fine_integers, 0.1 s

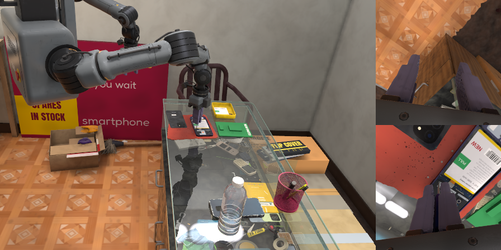R 542 -253 1019, 0 0 -100, 93 38 0, 9. L 474 252 1061, 0 -1 -100, 100 0 0, 50. Base. Camera -258 -1244 1723, 52 69 -50, 82 -56 9
54211,-25285,101910,-17492,-26094,40,899,47433,25242,106113,22158,22203,-72,5006,0,0,0

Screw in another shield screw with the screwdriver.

54300,-25241,101710,-20017,-24208,39,0,47420,25260,106127,22160,22205,-75,5006,-5,2,-1
